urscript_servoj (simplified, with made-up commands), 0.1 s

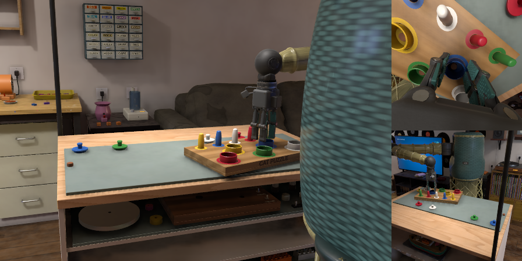R joints 95 64 79 129 88 83 -125, 567 -254 78, 0 0 -100, 17 -99 0, 43. Torso joints 603. Camera -240 675 380, 76 -61 -24, -62 -79 2
servoj([1.6525, 1.1111, 1.3822, 2.2484, 1.5290, 1.4560, -2.1787])
rq_move(157)
set_torso([0.603])

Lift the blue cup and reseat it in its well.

servoj([1.6734, 1.1284, 1.3875, 2.2768, 1.5481, 1.4708, -2.1693])
rq_move(109)
